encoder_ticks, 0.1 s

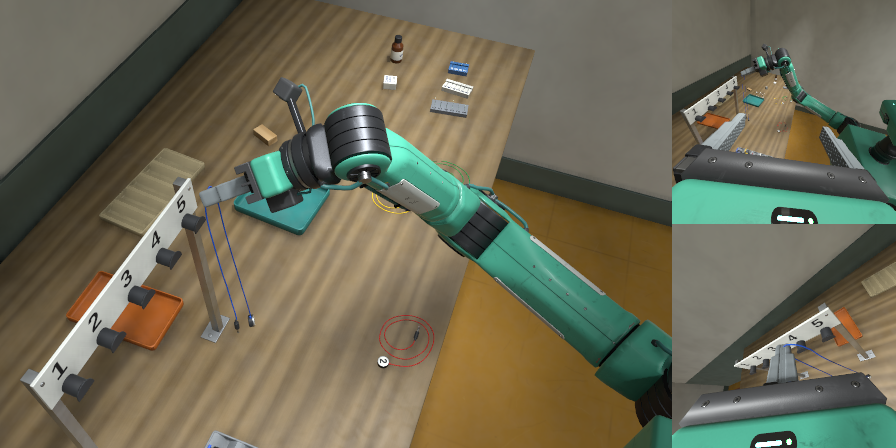R joints 92 28 -40 87 -123 85 62, 744 -169 487, 82 33 -47, 1 -82 -57, 0. L joints 101 46 -28 88 -52 88 -8, 468 238 624, 15 -94 -31, -99 -16 1, 110. Torso joints 469. Base. Camera 399 269 1079, 23 -59 -77, -92 -38 1
3091,2368,1595,3033,644,3013,2750,0,3194,2573,1724,3052,1457,3052,1962,110,469,0,0,2048

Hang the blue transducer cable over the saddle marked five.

3058,2402,1605,3055,654,2996,2734,0,3194,2574,1724,3052,1457,3052,1962,110,469,0,0,2048
